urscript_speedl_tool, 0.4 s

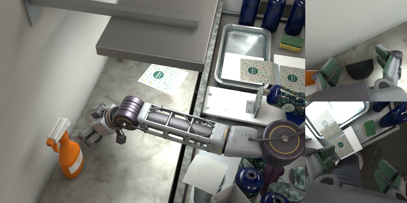R 633 736 1057, 0 100 0, 86 0 51, 112. L -222 902 655, -65 69 30, 42 0 91, 106. Camera 1032, -1 76 65, 100 1 0

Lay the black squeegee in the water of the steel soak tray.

speedl(in_tool([0.000, 0.000, 0.000, 0.00, 0.00, 0.00]), a=5) # right
rq_move(0) # right
speedl(in_tool([-0.017, -0.001, 0.017, 0.00, 0.00, 0.00]), a=5) # left
rq_move(14) # left
